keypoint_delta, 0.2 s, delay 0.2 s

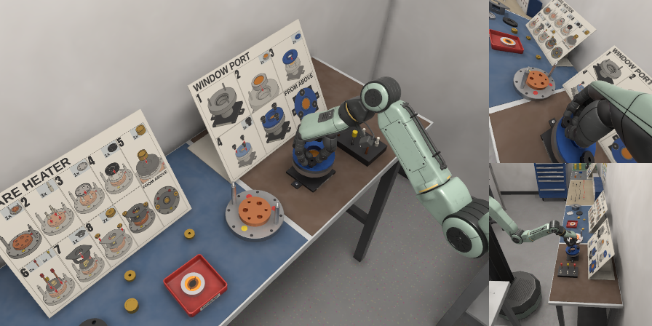R 173 911 790, 0 100 -1, -97 0 25, 10, tips 13 41 147, 30 74 150, 7 66 147, -13 49 72. Camera 1899, 0 76 65, 100 0 0

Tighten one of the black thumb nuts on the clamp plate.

R499499498488500497511500505t515533486i497476491m501491496r500502496
